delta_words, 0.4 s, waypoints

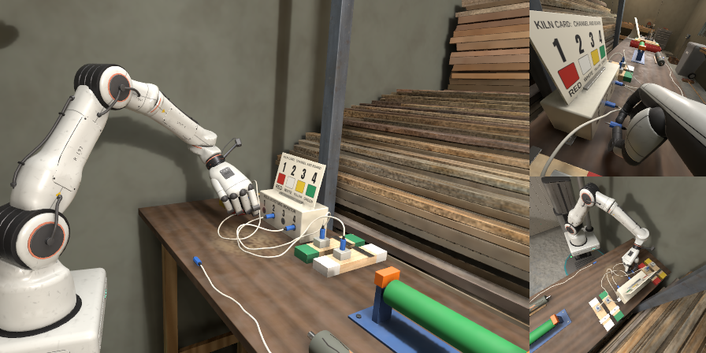R -25 412 1152, 36 92 19, 48 -1 -88, 0, tips 25 52 154, 26 80 156, 9 64 89, -14 61 79, -31 60 72. Base. Camera 443, 1 24 97, 100 -5 0

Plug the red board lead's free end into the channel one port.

R right 2 away 1 tipaway 0t500503499i501496499m500500501r499500500l501500500 B500500500
